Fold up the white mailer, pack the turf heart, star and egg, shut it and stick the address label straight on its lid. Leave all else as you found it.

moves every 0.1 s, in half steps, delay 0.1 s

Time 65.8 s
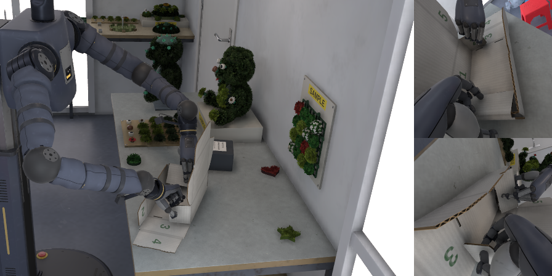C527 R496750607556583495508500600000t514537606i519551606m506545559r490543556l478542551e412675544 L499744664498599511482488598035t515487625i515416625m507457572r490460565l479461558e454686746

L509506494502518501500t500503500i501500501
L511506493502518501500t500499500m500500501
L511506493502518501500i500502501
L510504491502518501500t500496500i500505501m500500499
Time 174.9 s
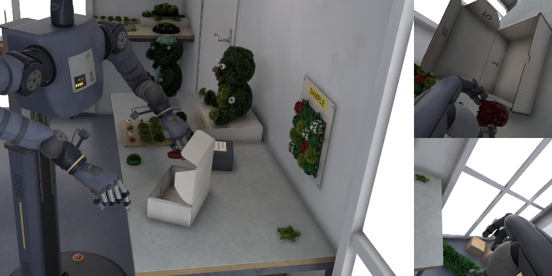C527 R456703545527596499591474467041t515508624i515586625m507543575r490540566l479539560e354623532 L492727667524596513437506577045t516481624i525419625m506422625r490458556l478459551e451703759

L471504403501496504500
L476504399502498503500t501483497i498509499m501507498
L480504398502498503500
L481504400501496504500
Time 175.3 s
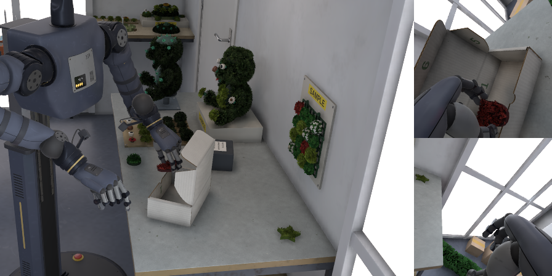C527 R456703545527596499591475467041t515508624i515586625m507543575r490540566l479539560e354623532 L486728645521597515435503576046t517481624i524419626m506422625r490457556l478459551e451716732

L482504410501496504500t501485497e505508404
L484502426501498504500
L490502452
hold
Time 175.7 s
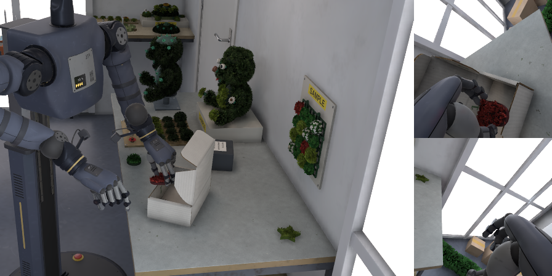C527 R456703544527596499591474467041t515508624i515586625m507543575r490540566l479539560e354623532 L482729627518597516433500574046t517481624i524419626m506422625r490457556l478459551e452718710

L499500498
hold
hold
L485506491500488500500
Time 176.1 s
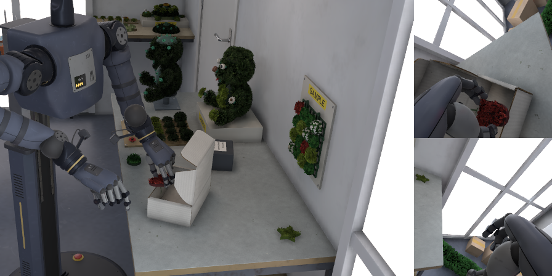C527 R456703545527596499591474467041t515508624i515586625m507543575r490540566l479539560e354623532 L482729626518597516433500574046t517481624i524419626m506422625r490457556l478459551e452718707

L469512484500474500500
L460514478500468500500t500484497
L458514480500468500500
L459522481500468500500e476500463
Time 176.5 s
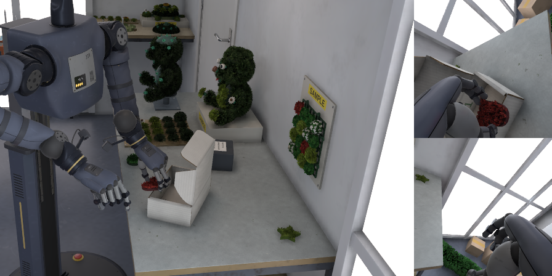C527 R456703545527596499591474467041t515508624i515586625m507543575r490540566l479539560e354623532 L475731622514597519420500560046t517481624i524419626m506422625r490457556l478459551e445720701

L464532480500470500500e495496471
L476546486500480500500e504498489
L487560493500490500500e497502505
L492576499t500485497i500510499m501508499e498504517
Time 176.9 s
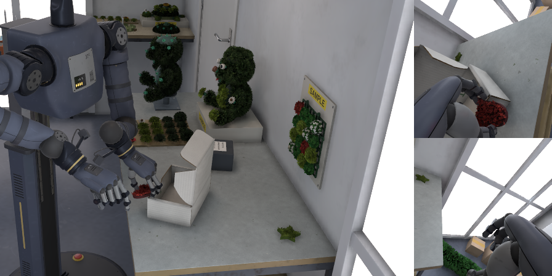C527 R456703545527596499591474467041t515508624i515586625m507543575r490540566l479539560e354623532 L469738619512597520410502544045t516481624i522420625m505422624r490457556l478459551e443719695

L499570498t500488498i501510499m500508499e505502519
L500550500t500493499i501508499m500507500e503502513
L498538504t500495499i500506499r500500501e497502510
L497538505t499503501i500498501m500498501r500500503l500500501e495504509
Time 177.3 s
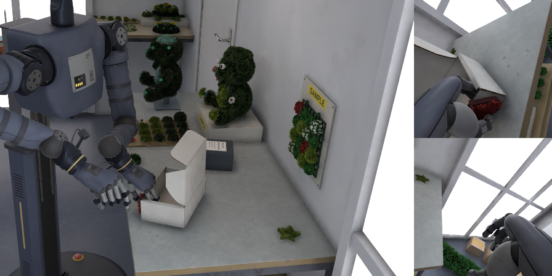C527 R455703545527596499591474467041t515508624i515586625m507543575r490540566l479539560e354623532 L468749618512597520410502543016t517465622i523434624m506434623r490457553l478459551e443720698

L500532503t499516502i501487501m500487501r500502508l501501503e498504507
Lt498524502i501481501m500481502r500504509l501502507
Lt499522501i501483500m500485501r500502509l501501505
Li501484501r500501505
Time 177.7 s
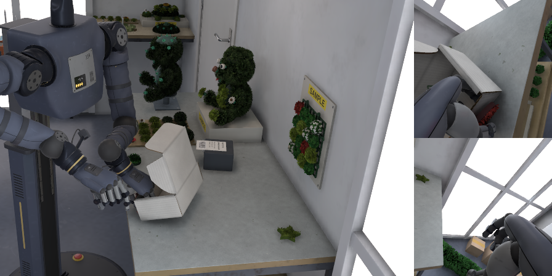C527 R456703545527596499591475467041t515508624i515586625m507543575r490540566l479539560e354623532 L468752619511597520410501543044t515483624i522427624m506420625r490460560l479460556e443720699

Lt500505500i502482501m500495500r500500504l500500502
Li502481500m500495500r500500505l500501502
Li503481500r500500506l500500502
Li503480500m500497501l500500501
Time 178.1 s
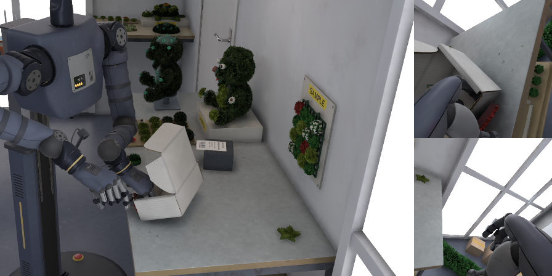C527 R455703545527596499591474467041t515508624i515586625m507543575r490540566l479539560e354623532 L467752619511597520410501543058t515492624i522422624m506415625r490459566l479461559e442720699

Li504480500m500499501
Li504480499m500501500r499501502
Li504480499m500502500r499501501
Li504481499
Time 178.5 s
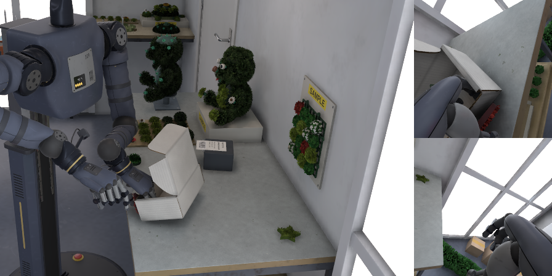C527 R455703545527596499591474467041t515508624i515586625m507543575r490540566l479539560e354623532 L467752619512597520410502544062t515492624i523417625m506413625r490459569l478461559e443720699

Li504482499m500501500
Li504483498r500501500
Lr501501499
Li504488498
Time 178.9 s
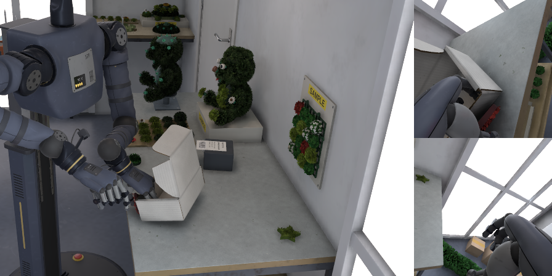C527 R455703545527596499591474467041t515508624i515586625m507543575r490540566l479539560e354623532 L468751618512597520410502544064t515492624i523410625m506415625r489458570l478461559e443720699

Lr501501498
Li504493499r500502498
Li504496500r500502498
Li503499500r500503498
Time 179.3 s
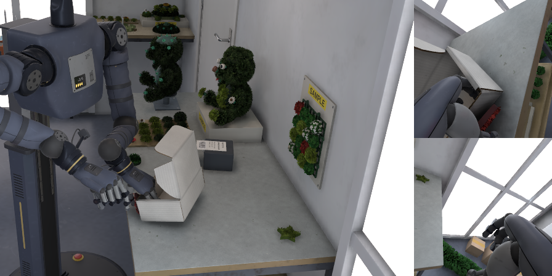C527 R456703545527596499591474467041t515508624i515586625m507543575r490540566l479539560e354623532 L468751618512597520410502544067t515492624i524405624m506415625r490458568l478461559e443720699

Li503502501r501503497
Li502504501r501503497
Li502505501r501504497
Li502506501r500504497
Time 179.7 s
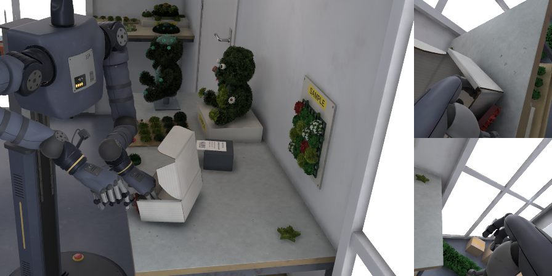C527 R456703545527596499591474467041t515508624i515586625m507543575r490540566l479539560e354623532 L469752618512597520410502543066t515492624i524407625m506415625r490459566l478461559e443720699

Li502506501
Li502507501
Li502507500
Li501508500r500501499
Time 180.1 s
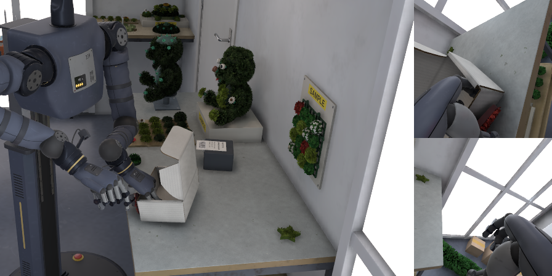C527 R456703545527596499591474467041t515508624i515586625m507543575r490540566l479539560e354623532 L469752618512597520410502543064t515492624i524410625m506415625r490461564l478461559e443720699

Li501508500
hold
Li500503500
hold
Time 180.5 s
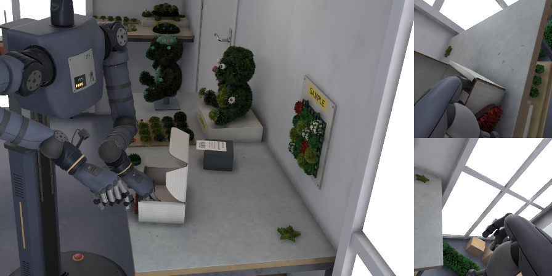C527 R456703545527596499591474467041t515508624i515586625m507543575r490540566l479539560e354623532 L468753619511597521410501543061t515492624i525416625m506415625r490462564l478461559e443720699

Li499503500r500499501
L498488501i499502500
L496466501
L497442500i499498500r500499501
L500430500t500501500i500496500m500499500r500499501
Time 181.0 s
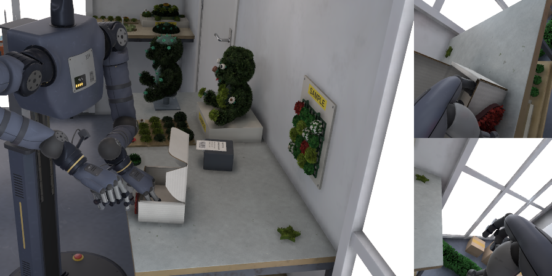C527 R456703545527596499591474467041t515508624i515586625m507543575r490540566l479539560e354623532 L467750619511597521410500544060t515492624i524418625m506415625r490461564l478461559e443720699

L506430511498502501500t500502500i500495500m500498500r500499501
L517436525494506505500t500501500i500497500m500499500r500499501
L533458545487510510500t500506500i500494500m500494500e528500552
L548484564481514515500t500502500i500499500m500498500e531500593
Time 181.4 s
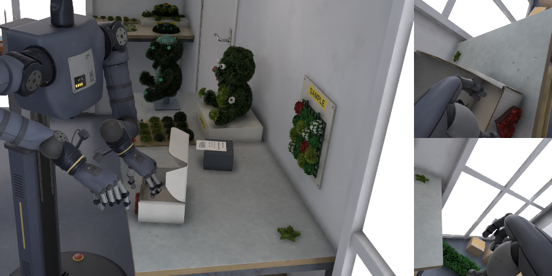C527 R456703544527596499591474467041t515508624i515586625m507543575r490540566l479539560e354623532 L469735621510598519411500545064t515493624i524413625m506413625r490460566l478461559e445720698

L555508572480516516500t500508500i500492500m500492500
L549524568480516513500t500506500
L534548549486510508500
L518572526
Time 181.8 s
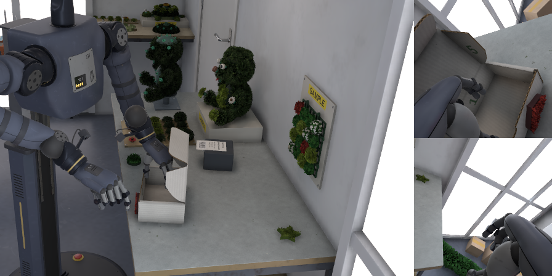C527 R456703545527596499591474467041t515508624i515586625m507543575r490540566l479539560e354623532 L479735635500600504417498556079t515500625i524406625m506406625r490460566l478461559e450719721

L507578512498500501500
L502568509
L501552507
L499538506
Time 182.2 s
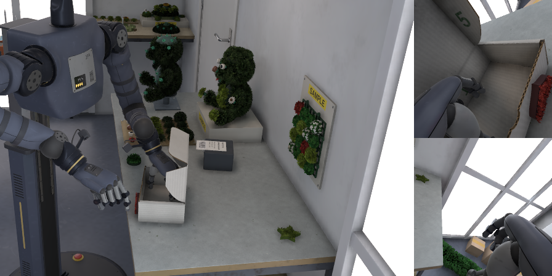C527 R456703544527596499591474467041t515508624i515586625m507543575r490540566l479539560e354623532 L482750639498600501418498557082t515502624i524405625m506405625r490460566l478461559e446718731

L510522503
L525520503m500498501e518496501
L542518508504502502500
L554518513505502503500m499493502
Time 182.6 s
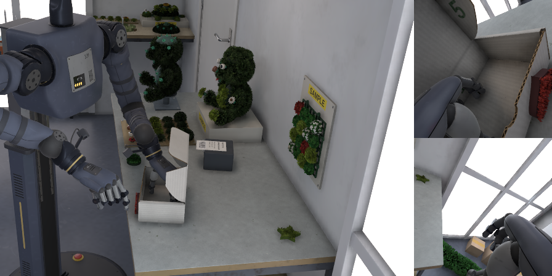C527 R455703545527596499591474467041t515508624i515586625m507543575r490540566l479539560e354623532 L484754639500600499418501557081t515503624i524405625m507410624r490460566l478461559e447717732

L558518518504504505500i499499500m498491502
L557518523504506505500m498490502
L557518526505504503500t499497500m498489502
L557518526505504503500m497488502
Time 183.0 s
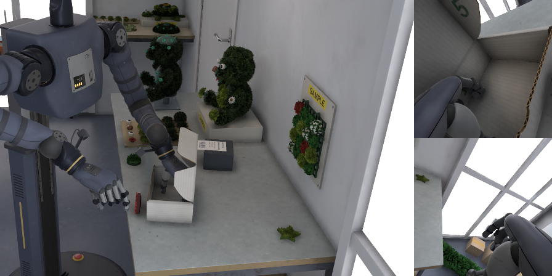C527 R455703545527596499591474467041t515508624i515586625m507543575r490540566l479539560e354623532 L494754641500600499421501561082t516503624i524404625m507409624r490460566l478461559e453715734

L557518526504506505500t498498500
L557520526504506505500
L555520528504506505500
L554520526505506506500t497499500m497497501
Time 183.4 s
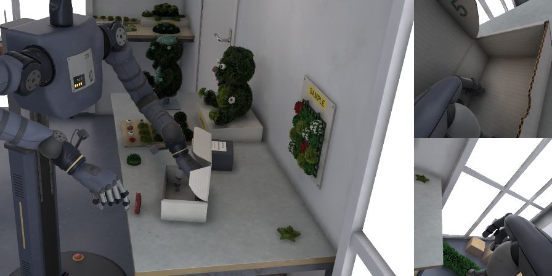C527 R455703545527596499591474467041t515508624i515586625m507543575r490540566l479539560e354623532 L505754645501600499424501565084t517502624i523404625m507401625r490460566l478461559e460711738

L539520520t496499500m497498501
L520520515
Lt498500500m497499502
Lm497500502
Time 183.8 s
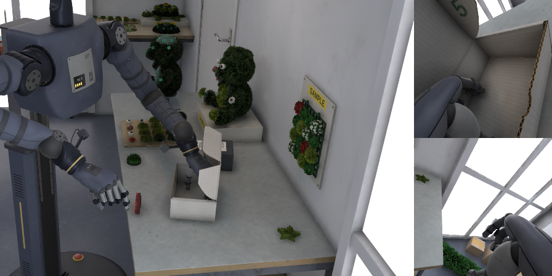C527 R455703545527596499591474467041t515508624i515586625m507543575r490540566l479539560e354623532 L513754648501600499426501568084t515501624i523404625m507400625r490460566l478461559e464708739

Lm497501502
Rt500499500i501502500m500500501 Lm497502501
Rt500494501i502508501m499502515
Rt500487500i505511501m498515536 Lm497503501
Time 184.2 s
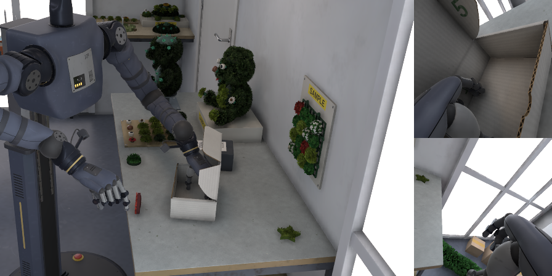C527 R455703545527596499591474467042t515507624i515587625m507543576r490540566l479539560e354623532 L513753648501600498427502568084t514502624i523404625m507401625r490460566l478461559e464708739

Rt500483499i506516499m499547547 Lt500500501
Rt500486498i506510499m501559534 Lm497504501
Ri504508498m502543513 Lt501501500
Rm501523501 Lm497505501
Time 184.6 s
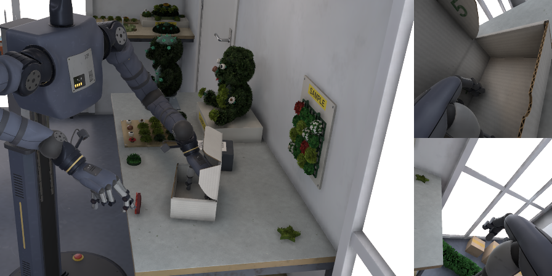C527 R455703545527596499591474467093t515489623i522603625m506593626r490540566l479539560e354623532 L513753648501600499427501568084t514502625i523404625m507401625r490460566l478461559e464708739

hold
R504502502t500501500i500497501m500501500 L502520509m497503501
R505512516499498498500t500502501i500495502m500497500 L509520508t501495501i500503501m499504501r500500499
R507528538493496495500t500503501m500499500 L520520509t501489501i500506501m499506500r500500497l501500498
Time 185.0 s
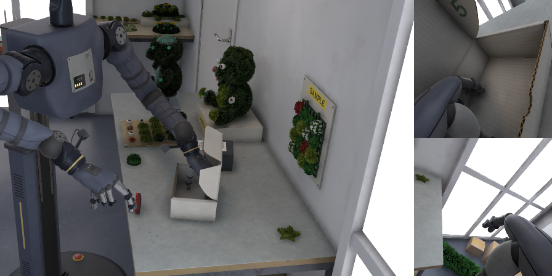C527 R455703545527596499591474467096t515489623i523604625m506604625r490540566l479539560e354623532 L513754648501600499427502568084t514502625i523404625m507402625r490460566l478461559e464708739

R506544559491494492500t500508501i500494500m500495500 L529520510t501486501i500507501m499507500
R509556572490492490500t500509501m500494500e464678519 L530520509r500500497l501500497
R511562581487490490500t500512500i500491499m500488500 L513506507t499489501i500503500r500500497
R510560587488490492500t500502500i500501500m500499500 L489486509t498493500r500500497l501500498
